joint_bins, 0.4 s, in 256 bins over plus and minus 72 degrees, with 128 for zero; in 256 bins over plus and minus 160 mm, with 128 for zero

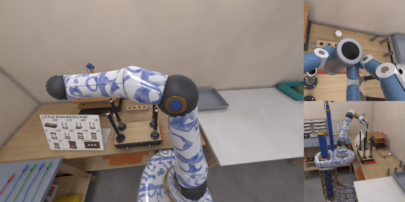R joints -17 21 56 89 108 -90 13, 471 300 1277, 75 -32 -57, -39 -92 1, 16, tips 0 -37 146, 4 2 147, -6 1 147. Torso joints 583. Base. Head -6 46. Camera 19 144 1608, 70 -7 -72, -10 -100 0

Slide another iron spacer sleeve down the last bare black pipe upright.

114 132 131 130 131 110 147 42 128 128 128 128 128 128 128 128 128 128 128 128 128 128 128
